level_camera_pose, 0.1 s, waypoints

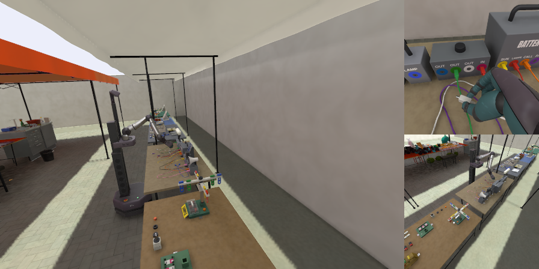R -483 795 2263, 3 85 53, 98 9 -20, 1, tips 18 35 124, 16 57 125, 6 45 63, -10 43 56, -22 42 50. Base. Camera 882, -1 27 96, 100 5 0
R379699816503585553598509480001t500500500i500500500m500500500r500500500l500500500 B500500500

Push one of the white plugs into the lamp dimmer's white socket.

R388699816519585549585510448000t500513496i501487495
